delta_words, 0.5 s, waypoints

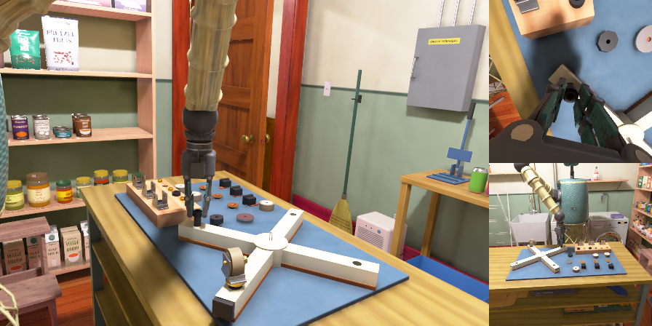R -102 343 862, 0 100 0, 100 0 6, 24. Base. Camera 449, 1 25 97, 100 -5 0

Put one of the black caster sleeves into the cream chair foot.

R down 6 close 24
